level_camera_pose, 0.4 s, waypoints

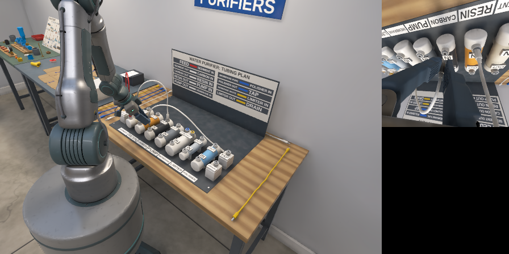R -192 610 918, 48 85 23, -35 -5 93, 10. Base. Camera 727, 2 57 82, 100 -4 0
R452652479548585523465495593010 B500500500

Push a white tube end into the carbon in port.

R452657480548584524465493593000
